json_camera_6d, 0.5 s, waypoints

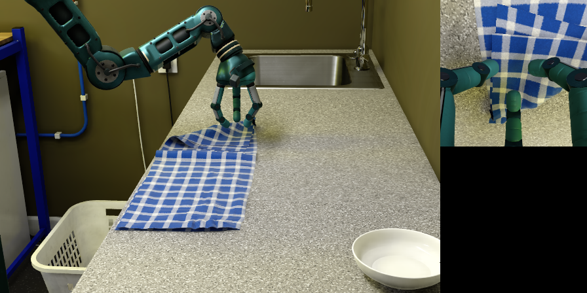R 40 -65 1529, 3 94 35, -84 -16 51, 39, tips 0 -28 153, 24 14 153, -24 14 152. Camera 1432, -3 -94 -34
{"arm": {"position": [0.040, -0.065, 1.529], "rotation": [-0.534, 0.308, -0.787, -0.845, -0.160, 0.510], "gripper": 0.039, "thumb": [0.000, -0.028, 0.153], "index": [0.024, 0.014, 0.153], "middle": [-0.024, 0.014, 0.152]}}

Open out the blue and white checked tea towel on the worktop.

{"arm": {"position": [0.038, -0.023, 1.535], "rotation": [-0.534, 0.304, -0.789, -0.845, -0.161, 0.510], "gripper": 0.039, "thumb": [0.000, -0.028, 0.153], "index": [0.024, 0.014, 0.153], "middle": [-0.024, 0.013, 0.152]}}
